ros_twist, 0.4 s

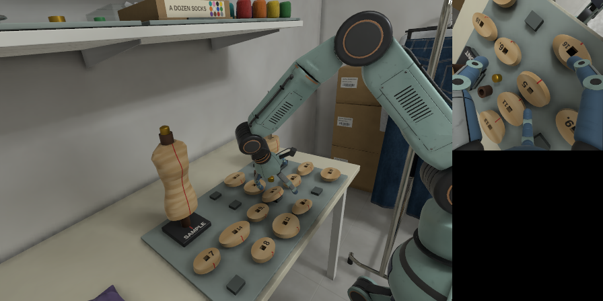R 401 68 101, 1 -55 -83, -31 79 -53, 132, tips 0 -74 147, 64 37 147, -63 37 147. Base. Camera -63 650 569, 72 -55 -41, -64 -76 -10

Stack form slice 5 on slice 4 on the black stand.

twist: {linear: {x: -0.005, y: 0.004, z: -0.009}, angular: {x: 0.63, y: 0.45, z: 0.24}}
gripper: {position: 0.132}
thumb: {thumb_x: 0.000, thumb_y: 0.000, thumb_z: 0.000}
index: {index_x: 0.000, index_y: 0.000, index_z: 0.000}
middle: {middle_x: 0.000, middle_y: 0.000, middle_z: 0.000}
cmd_vel: {linear: {x: 0.000, y: 0.000}, angular: {z: 0.000}}
